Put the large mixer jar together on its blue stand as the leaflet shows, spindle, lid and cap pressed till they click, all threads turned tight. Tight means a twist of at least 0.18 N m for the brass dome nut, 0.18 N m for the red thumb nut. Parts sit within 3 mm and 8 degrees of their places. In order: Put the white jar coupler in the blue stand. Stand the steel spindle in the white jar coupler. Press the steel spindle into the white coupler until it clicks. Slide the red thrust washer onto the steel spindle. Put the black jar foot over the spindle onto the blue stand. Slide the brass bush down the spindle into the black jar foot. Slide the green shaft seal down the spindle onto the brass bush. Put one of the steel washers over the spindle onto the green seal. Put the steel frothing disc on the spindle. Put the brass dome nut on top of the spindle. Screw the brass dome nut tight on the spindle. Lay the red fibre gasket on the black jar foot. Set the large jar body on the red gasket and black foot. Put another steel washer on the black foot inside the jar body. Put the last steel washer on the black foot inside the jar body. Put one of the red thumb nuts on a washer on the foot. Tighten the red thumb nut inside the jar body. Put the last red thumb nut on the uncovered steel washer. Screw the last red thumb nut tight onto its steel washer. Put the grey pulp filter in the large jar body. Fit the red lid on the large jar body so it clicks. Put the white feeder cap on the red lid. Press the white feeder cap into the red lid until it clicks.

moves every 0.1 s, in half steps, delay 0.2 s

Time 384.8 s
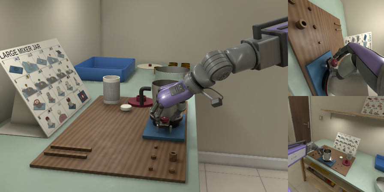C517 R520579456486586550404501470035t515523622i523573623m506573623r492529571l484530561e576527449

Ri500498500r499501503
R501498502498496501500t500501500r499501503l500500504
Rl500501502
Rl500501502
hold
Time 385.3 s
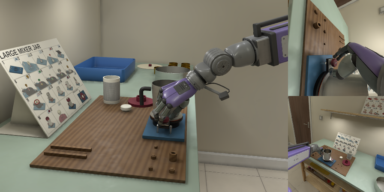C517 R520578457470586542419501441036t515522622i524573623m506573623r492531576l482532568e579526459

Rt500501500i500501500
Rt500504500i500498500m500496500
R501500502500502500500t500505500
Rm500496500
R500498500t499504500i500497500m500496500
Rt499504500m500496500
R501498502t500504500m500496500
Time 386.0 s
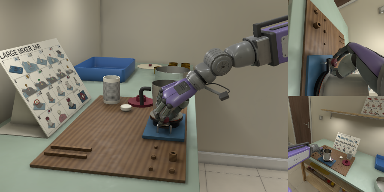C517 R520579457470586542419501441028t516527622i523571623m506570623r491531578l482532570e579527459

Rt500499500i500497500m500501500
R501498502500502500500m500501500
R500500500500518500500t500501499i500501500m500499499
R497500499500540500500t501510497i500498499m500494498r500500499l501500500
R496498500500554500500t502518494i499494499m500490497r500499496l501499497
R495496498500560500500t502521492i499491498m500489496l502499496
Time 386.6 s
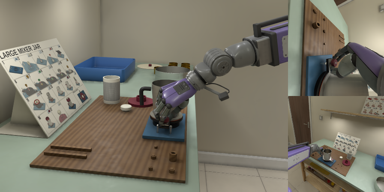C517 R520579457473586543416501446025t515528622i524568623m506568623r491531578l482532570e579527457

R495496498501562502500t503522492i499490498m499488496r500499496
R493496499501562502500t503523490i499489497m499487495r500499496l502500496
R496496500500560500500r500499496l501500496
R496498500502554499500t503524490r500499496l501499496
R496498500502536499500i498490498r500499496l501499496
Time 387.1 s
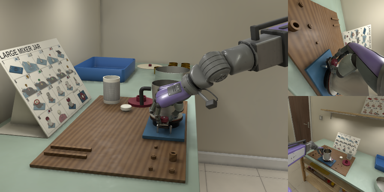C517 R519579457499586551400500497020t515531621i524567622m506565622r491530574l483531565e571527442

R498496501r500499496l501500496
hold
R501496502500500500500r500500496l500500498
Rt503520492i499491498m500490496r500500497l500500499
R501498502500498500500t501509497i499496499m500496498r500500499
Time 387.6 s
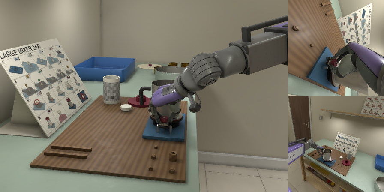C517 R519579456513586550403500524020t514531621i524567623m506565622r492528568l484531558e563527436

R501498502500496500500t500499500i500501500m500501500r500500502l500500501
R501498502500496500500
R501498502500496500500i500501500
R503498501500474500500t500500499i500501500m500501500
R507498501500446500500t500499500i500502500m500502500
R511498504500428500500t500495500i500505500m500506500r500500502l500500503
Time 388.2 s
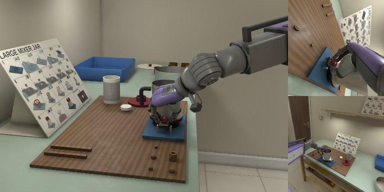C517 R519579456512586550402500522024t515529622i524568623m506567623r492528569l483531558e564527436

R511500506498420501500t500493500i500505500m500505500r500501505l499501507
R511500506498422501500t500495500r500502507l499501507
R510498507498428501500t500498500i500501500
R502496505498452501500i500499500r500502504l500501506
R500496504499480503500m501500500l500501505
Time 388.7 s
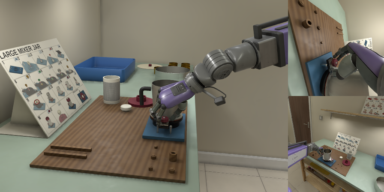C517 R520579457480586548409501460036t515522622i524573623m506573623r492529574l482531564e577527452

hold
hold
Ri500502500l500500501
R498498501t500504500i500498500m500496500l500500501
Rt500505500i500497500
Rm500495500
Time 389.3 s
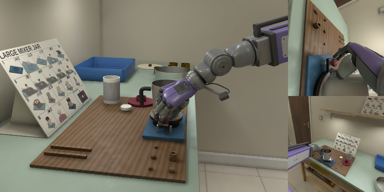C517 R519578457469585542419500441036t515522622i524573623m507573623r492531578l482532570e579527459

Rt500504500i500497500m500495500
Rt500504500m500495500
Ri500498500m500495500
R501500502499504498500t500501500i500497500m500501500
R500500500499524498500t500499500
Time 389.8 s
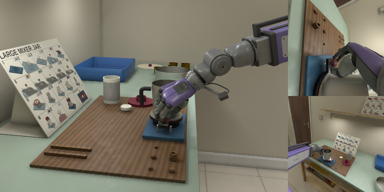C517 R519578457470586542419500441024t515528622i524569623m507566623r492531578l482532570e579527459

R499500498500544500500i500499500
R497498497501556502500t501510497i499498499m499493498r500499498l500500499
R496496500501560502500t502520493i499493498m499488496r500499496l501499497
R494496501500562500500t503526490i498489498m499484495l502499496
R494496501500562500500i498489498r500499496l502499496
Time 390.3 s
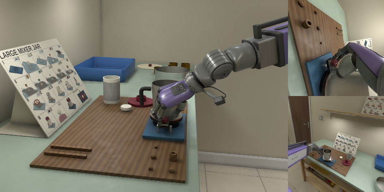C517 R519579457486586549404501471022t515529622i524567622m506566623r492531577l482532569e576527451

R494496501501560502500m500487495r500499496l502500496
R496498500500552500500r500499496l501499496
R498498501500532500500r500499496l501499496
Rr500499496l500499496
Ri499491498r500499496
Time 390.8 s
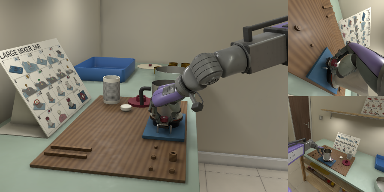C517 R518579456511586550402500522020t514530622i523565623m507564623r492530572l484531563e565527437

Rt503518494i499495499m499491496r500499496l500500498
Rt502513496i499496499m499493497
R500498500500496500500t501505499i500499500m500498499r500500501l500500501
R500498500500494500500t500499500i500499500m501500500
R501498502i500501500m501500500
R503498501500494500500m500501500
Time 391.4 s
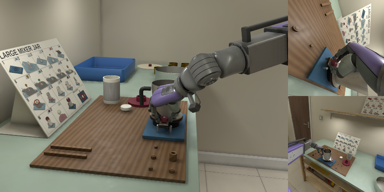C517 R518578456512586550403500524021t514529622i523566623m506565623r492528567l483530558e564528436

R505498502500470500500t500500499i500501500
R508498503499442498500t500498500i500503500m500503500
R511498504499426498500t500494499i500507500m500507499r500501502l500500502
R511500504498420501500t500495500r499502505
R510500507498422501500m500504500r499502506l499501507
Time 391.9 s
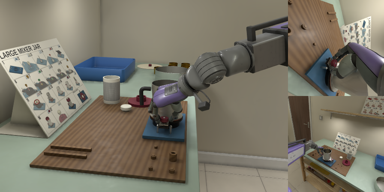C517 R519578456501586552400501500026t515526622i524568623m507567623r492528569l483530560e570527441

R508498508498432501500t500499500i500501500r499502506l499502508
R503496507499458503500i500499500r500501504
R500496504499484503500l500501502
Rl500501502
Rl500501502
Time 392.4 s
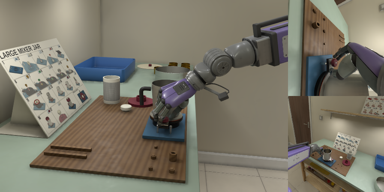C517 R519579457472586543417501444037t514522622i523574623m507574623r491531576l482531567e579526458

hold
hold
R503498501t501502500i500499500m499496499l500500501
Rt501504500i500497500m499494499
R503498501
Rt500504500i500497500m500496500
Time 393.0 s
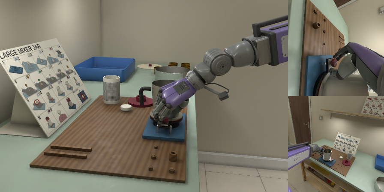C517 R519578457470586542419500441034t515523622i523572623m506572623r491531578l482532570e579526459

Rt500503500i500497500m500496500
Rt500503500i500497500m500501500
Rt500503500i500497500
R501500502500504500500t500503500
R501500502500516500500t500499500i500501500
R500500500500528500500t501508498i499496499m500495499r500500498l501500499
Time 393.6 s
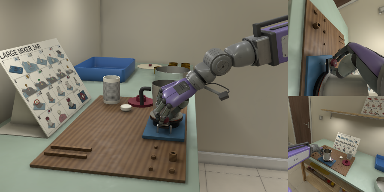C517 R519578457470586542419500441025t515528622i524568623m506568623r491531578l482532570e579526459

R497498499500536500500t502518494i499490498m500490497r500499496l501499496
R497496499500540500500t503524491i499487497m500487496l502499496
R497496499500542500500r500499496l502499496
R497498499501542502500t503523490i498487497m499488495r500499496l502500496
R497498499501538502500r500499496l501500496
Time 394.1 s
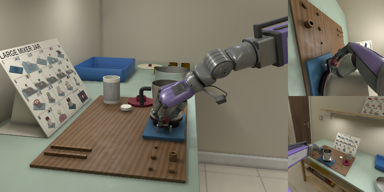C517 R519579457480586547408501460021t515530621i524567623m506567622r492531576l482531568e577527451

R497496499500534500500r500499496l501499496
R500496500500520500500m500488496r500499496l500499496
Rr500499496
R501498502500502500500i498488497r500499496l500500498
R501498502r500500496l501501498
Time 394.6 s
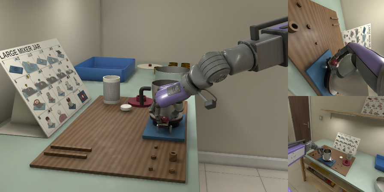C517 R519578456497586551400500494020t514531621i524566623m505566622r492529570l484530561e571527443

hold
Rt503518494i498491498m500491497r500500498l500501499
R503498501500496500500t501506498i499497499m500497499r500499500l500500501
R503498501500494500500t500499500i500501500m500501500r500500501
Rl500499501
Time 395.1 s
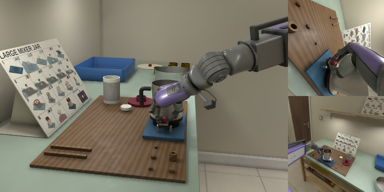C517 R519578456497586551400500495021t514530621i524566623m506566623r492529566l483531557e571527442

R501498502500494500500i500501500m500501500r500500501
R503498503499468498500t500500499i500501500
R509500505499442498500t500498500i500503500m500503500
R510498507500430500500t500494500i500505500m500505500r500501503l500500502
R508498508498432501500i500505500l500501508
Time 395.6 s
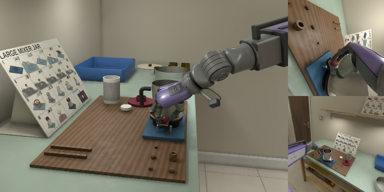C517 R519579456489586550403501477025t514528621i524568623m506568623r492528568l483530558e573527445

R502496505499456503500t501496500r499502508l499502510
R500496504499482503500i500501500r499501504l499502509
Rr499501503
Ri500499500r500501502
Rr500501502l500501502
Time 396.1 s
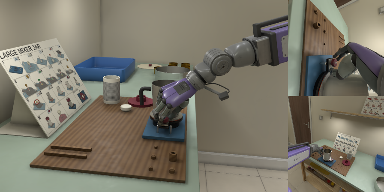C517 R519578457470586542419500441036t515523621i524574623m506573623r491530575l482531568e579526459

hold
Rm500499500r500500501l500501502
Rt500504501i500496500m500495500
R500498500500502500500
Rt500504500i500496500m501495500
R503498501t500505500i500496500m501495500l501500500
Rt500505500i500496500m500494500
Ri500495500m500500499
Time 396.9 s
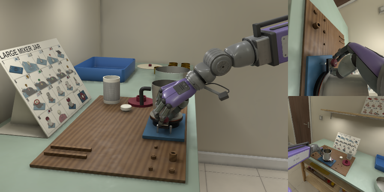C517 R519578457470586542419500441028t515526622i524569623m506568623r491531578l481533570e579526458

Rt500503499i499499500m500497499
Rt501513496i499494499m500492497r500499497l501499498
R500500500500518500500t502519493i498491498m499488496r500499496l501499496
R497500499500540500500m499489496r500499496l502499496
R495498498500554500500t502519493i499489498m499488496r500499496l502499496
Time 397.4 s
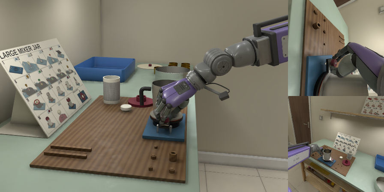C517 R520578457470586542419500441022t515529622i524566623m507566623r491531578l482532570e579526458

R493498499500560500500t503522492i499488497m500487495r500499496l502500496
R494498501501562502500t504524490i498487496m500486494r500499496l501499496
R496498500501562502500t505526489r500499496l501499496
R496498500500560500500r500499496l500499496
R496496500502556499500i498488497r500499496
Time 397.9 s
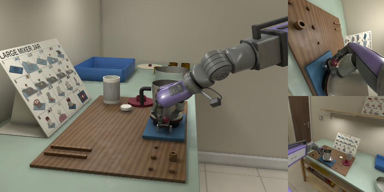C517 R519578457493586551401500486020t514529622i524564623m507565623r492529572l484531563e573527445

R498496501502536499500r500499496
R500498500500514500500r500500496l500501499
hold
hold
R503496501500496500500t505522491i498490497m499488495r500500498l500500499
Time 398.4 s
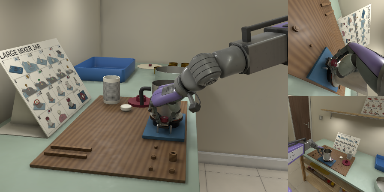C517 R519578456512586550403500524020t514530622i524565623m507565623r492528567l483530558e563527436

R503498501500494500500t502510497i499496499m499495498r500500499l501500500
Rt499500500i500501500m500501500r500500501l500500501
R501498502500494500500t500499500r500500501l500500501
R503498503500470500500i500501500
R508498503499442498500t500500499i500501500m500501500
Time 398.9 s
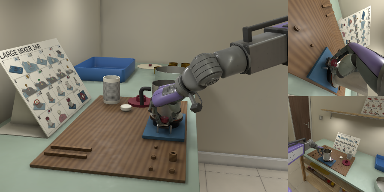C517 R519578456511586550402500522022t514529622i524566623m507566623r492528566l483531557e564527436

R511498504499426498500t500499500i500502500m500502500
R511500504500420500500t500494499i500506500m500506499r500500502l500500502
R510500507498424501500t501494500i499508500m500506500r500500503l500499505
R508496508498432501500t501496500l500501509
R502496505499456503500i499502500m499501500r499502506l500501505
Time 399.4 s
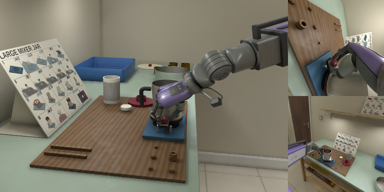C517 R519579456486586550405502470028t514526622i524569623m507569623r492528567l483531558e576527449

Ri500498500r499502505l500501504
R501498502498496501500r499502505
Rr500501503l500501502
Rr500501503l500501502
Rl500501505
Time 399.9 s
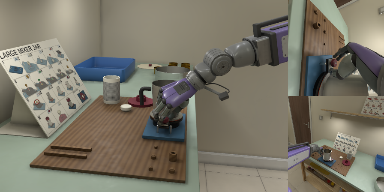C517 R519578457469586542420500440036t515522622i524573623m506573623r491530575l483531565e579526459

Rt500502500i500499500m500499500
R501500502500502500500t500505500i500495500m500495500
hold
Rt500505500i500495500m500495500
Rt500504500i500495500m500495500
Rt500504500i500499500m500495500
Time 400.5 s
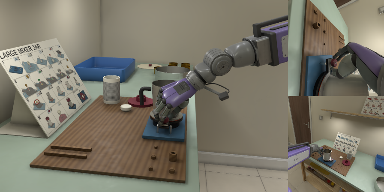C517 R519578457470586542419500441028t515525622i524569623m506569623r491531579l483532570e579527458

R502498504t500501500i500501500m500498500
Rt501508497i499494499m500497498r500500498l500500499
R501498502500504500500t502517494i498489498m500492497r500499496l501499497
R500500500499520498500t502517494i498488497m500491496l501499496
R499500498499540498500t502517494m500491496r500499496l501499496
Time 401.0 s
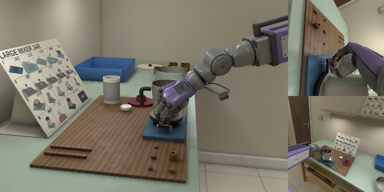C517 R519578457470586542419500441024t515528622i524568623m506566623r491531579l483532570e579526459

R497498497500554500500t503518494i499489498m500490497r500499496l501499496
R496498500501562502500t505521492i499488497m499489496r500499496l501499496
R496496500501564502500t506524491i498487497m499488496r500499496l501500496
R495496498503564501500t507525490m499488495r500499496l501500497
R494498501502560499500r500499496l501500497
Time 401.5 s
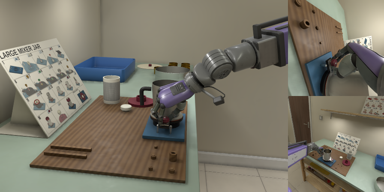C517 R519579457488586549403501475020t512529622i524565623m506564623r491530573l483530563e575527448

R496498500502554499500r500499496
R498496501502534499500r500499496l500500498
R501496502r500500496
R503498501500502500500
R503498501t508525490r500500497l500501499
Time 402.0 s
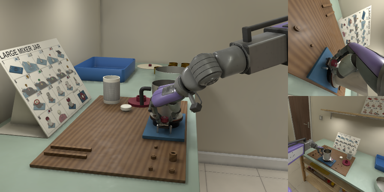C517 R519579456511586550402500522020t513529622i524564623m506564623r492528569l484530559e564527436

hold
Rt506521492i498490497m500490496
R501498502500498500500t502508498i499496499m500496499r500501500l500500501
R503498501500496500500t499500500i500501500m500501500r500500501
Rt500499500
R502498504500496500500i500501500
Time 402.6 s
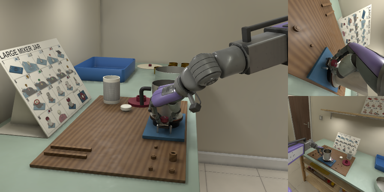C517 R519579456512586550403500523020t513529622i524564623m506565623r492528566l483531556e564527436

R503498503500472500500t500499500i500501500m500500499
R508498503500444500500t500498500i500503500m500502500
R511498504500428500500t501494499i500506500m500507500r500501503l500500502
R511500504499420498500i500506500m500507500r500502505l500500508
R509500505497422499500t502497500m500504500r500501506l499500506
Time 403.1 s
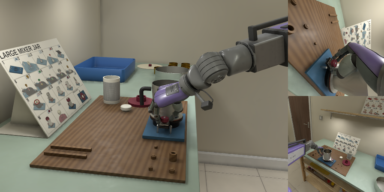C517 R519578456501586552400501501026t513526622i524567623m506567623r492528567l483531557e569527441

R508498508498428501500r500502507l499500505
R503496507499454503500r500500504l500500505
R500496504497482503500r499501504l500502507
R501498502
Rl500501502
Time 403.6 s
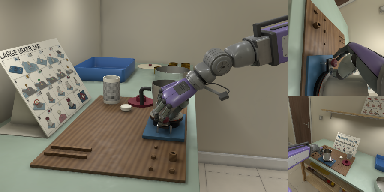C517 R519578457470586542419501441036t515522622i524573623m506573623r492530576l483531566e579526458

R501498502500500500500l500501502
hold
Rt500501500i500499500m501499500
Rt500505500i500496500m501496500l500500501
R503498501500502500500i500495500m500495500
Rt500505500i500495500m500495500
Rt500504500i500495500m500495500
Rt500504500i500495500m500495500
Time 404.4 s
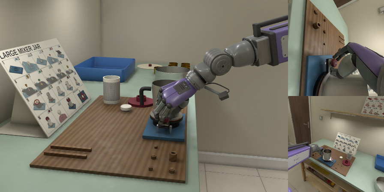C517 R519578457470586542419500441029t515525622i524570623m507570623r491531579l482532570e579526459

Rt500501500i499500500m500499500
Rt501508498i499496499m500496499r500500498l501500500
R502500504t502517494i498491498m499492497r501499496l501499497
R501500502500512500500t503525489i498486496m499487494l502499496
R500500500500526500500t503524490i498486496r500499496
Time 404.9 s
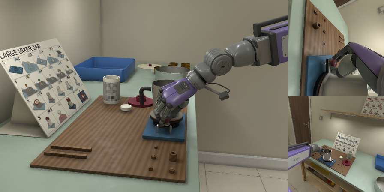C517 R520578457470586542419500441023t515528622i524567623m506567623r491531578l482532570e579526459

R497498499500536500500t504524490i498485496m500486494r500499496l502500496
R497498499500540500500r500499496l501499496
R498498501500542500500t505525490r500499496l501499496
R498498501500542500500i498488497m499486495r500499496l500499496
R498498501501540502500r500499496
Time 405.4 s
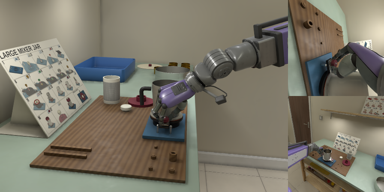C517 R519578456483586548406500466020t513530622i524564623m507566623r492529572l484531563e577527452

R498498501501536502500r500499496l500500498
R499498503500524500500t507525489r500499496l501501498
R500498504502510499500
R502498504502504499500t509525489m499485494r500500496l500501499
hold
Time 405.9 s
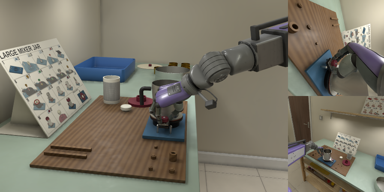C517 R519578456496586551400500493020t511530622i524563623m507566623r492528568l483530559e572527443

Rt508522492i498491498m499487495r500500498
R503498503499498498500t503509497i499496499m499495498r500500501
R503500503499496498500t499500500i500501500m500501500
R502500504500496500500t500499500
R502500504500496500500t500499500
R504500505500474500500i499500500m500501500
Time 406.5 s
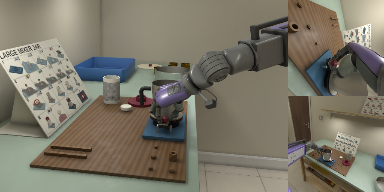C517 R519578456497586551400500493021t512529622i525564623m507567623r492528566l483531557e572527443

R509500505499446498500t500498500i500502500m500502500
R509498505499432498500t501493500i500506500m500506500r500500502l500500502
R507498506498430501500t502494500i500508500r500501506l500500508
R504496505499448503500t503496500i499507500l499500506
R502496505499476503500i499502500m499500500l500499506
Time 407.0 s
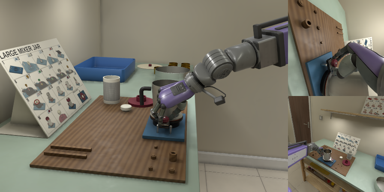C517 R520579457481586548408502461028t512526622i525568623m507570623r492528567l483531558e577526452

Rr499501503l500500505
R501498502t501500500r499501503l500501503
Rr500501503l500501503
Rr500501502l500501502
Rm500499500r500501502l500501504
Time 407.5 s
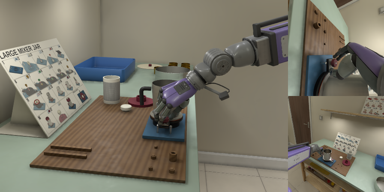C517 R520578457470586542420501440036t515522622i524573623m506573623r491530575l482531567e579526459

Rt500504500i500496500m500495500
R500498500500502500500t500505500i500495500m500494500l500501502
Ri500495500m500494500
R501498502t500504500i500495500m500494500
Rt500504500i500495500m500494500
Rt500504500i500495499m500499499
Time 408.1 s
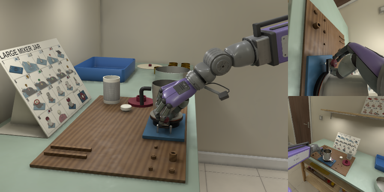C517 R519578457470586542419501441026t515526622i524568623m506567623r492531578l482532570e579526459

Rt500504499i500497499m500496498
Rt501514495i499493498m500491496r500499497l501500498
R501500502500514500500t502522492i498488497m500487495r500499496l501499496
R498500501500536500500t502521492r500499496l502499496
R497498499500552500500m499487495r500499496l502499496
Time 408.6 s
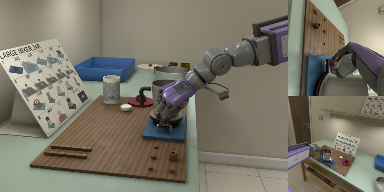C517 R519578457471586542418501442021t515529622i524566623m506565623r492531577l482532569e579526459

R495498498501558502500t505523491i498487497m499485494r500499496l502500496
R496498500501562502500t506524490r500499496l501499496
R495496502500564500500t507525490i498489497r500499496l501499496
R495498504500562500500r500499496l500499496
R497498503502558499500
